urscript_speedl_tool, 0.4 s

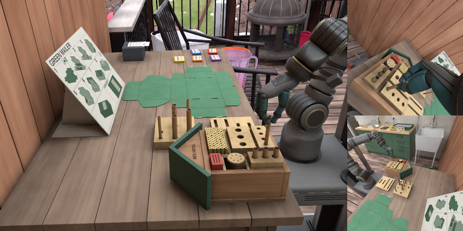R 215 377 643, 0 100 3, -100 0 -1, 2, tips 14 31 105, 18 46 105, 4 46 106. Base. Camera 1400, -2 49 87, 100 3 0

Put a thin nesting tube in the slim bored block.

speedl(in_tool([0.004, 0.000, 0.106, 0.00, 0.00, 0.00]), a=5)
rq_move(255)
set_thumb([0.000, 0.000, 0.000])
set_index([0.000, 0.000, 0.000])
set_middle([0.000, 0.000, 0.000])
set_base([0.000, 0.000, 0.000])
